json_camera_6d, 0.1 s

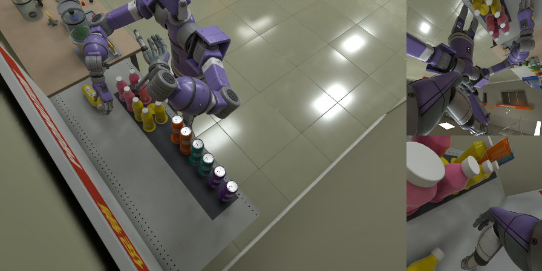R -520 -153 1255, -53 57 63, 70 71 -5, 75, tips 15 2 124, 21 92 125, 4 92 125, -13 92 121. L -193 -323 809, -46 -89 0, -27 15 -95, 77, tips 15 -1 125, 21 -92 125, 4 -93 126, -12 -93 122. Base. Camera 1214, 7 -42 -90
{"right": {"position": [-0.520, -0.153, 1.255], "rotation": [0.480, -0.417, 0.772, 0.702, 0.711, -0.052], "gripper": 0.075, "thumb": [0.015, 0.002, 0.124], "index": [0.021, 0.092, 0.125], "middle": [0.004, 0.092, 0.125], "ring": [-0.013, 0.092, 0.121]}, "left": {"position": [-0.193, -0.323, 0.809], "rotation": [-0.845, 0.438, 0.307, -0.271, 0.145, -0.952], "gripper": 0.077, "thumb": [0.015, -0.001, 0.125], "index": [0.021, -0.092, 0.125], "middle": [0.004, -0.093, 0.126], "ring": [-0.012, -0.093, 0.122]}, "base": [0.000, 0.000, 0.000]}

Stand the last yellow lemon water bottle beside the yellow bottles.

{"right": {"position": [-0.527, -0.157, 1.258], "rotation": [0.355, -0.524, 0.775, 0.783, 0.619, 0.059], "gripper": 0.075, "thumb": [0.015, 0.002, 0.124], "index": [0.021, 0.092, 0.125], "middle": [0.004, 0.092, 0.125], "ring": [-0.013, 0.092, 0.121]}, "left": {"position": [-0.193, -0.323, 0.809], "rotation": [-0.845, 0.439, 0.307, -0.271, 0.144, -0.952], "gripper": 0.077, "thumb": [0.015, -0.001, 0.125], "index": [0.021, -0.092, 0.125], "middle": [0.004, -0.093, 0.126], "ring": [-0.012, -0.093, 0.122]}, "base": [0.000, 0.000, 0.000]}
